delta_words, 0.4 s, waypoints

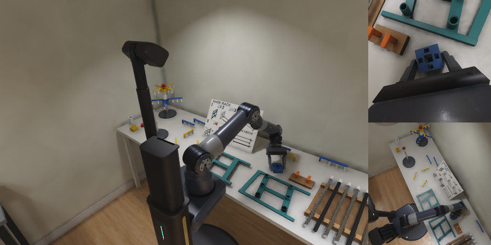R 478 940 1050, -7 79 -61, -99 0 12, 68. Base. Camera 960, -5 48 88, 100 10 0

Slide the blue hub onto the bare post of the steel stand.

R up 1 close 40 B500501500
